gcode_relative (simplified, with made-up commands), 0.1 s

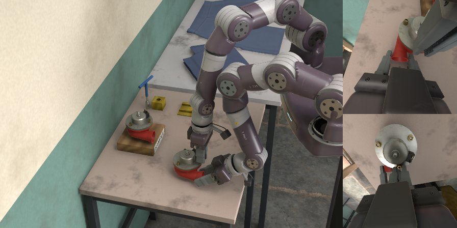R 406 -35 82, 0 1 -100, -37 -93 -1, 13. L 407 3 27, 74 -29 -61, -37 -93 -1, 46. Base. Camera 506 1338 1269, 0 -81 -59, -100 2 -3

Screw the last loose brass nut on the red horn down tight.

T1 G91 G1 X0.1 Y-2.5 Z0.3 A0.1 B0.0 C12.8 S12.9
T2 G91 G1 X0.0 Y0.0 Z0.0 A0.0 B0.0 C0.0 S38.0
